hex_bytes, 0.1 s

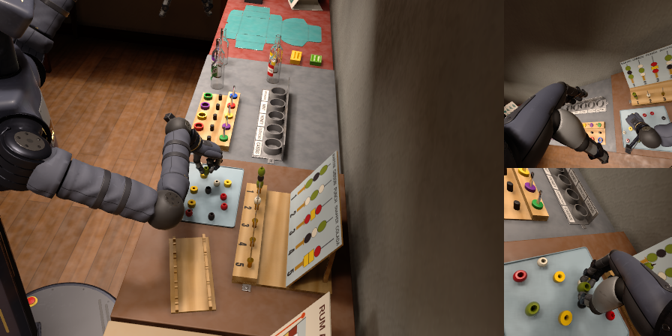R -54 1042 1237, 0 100 0, 85 -1 53, 13, tips 15 31 124, 23 60 125, 6 58 124, -10 40 61, -21 39 55. L -121 525 1230, 0 100 0, -94 0 -33, 96, tips 15 12 123, 21 -106 124, 4 -106 125, -13 -107 122, -28 -104 102. Base. Camera 1977, 6 64 77, 100 -9 0

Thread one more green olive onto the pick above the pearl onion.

73484B752800800800FF88008008008008008008008008008008008007F98017EE800800800800800800000800800800800800800800800800800800800800800800800800800
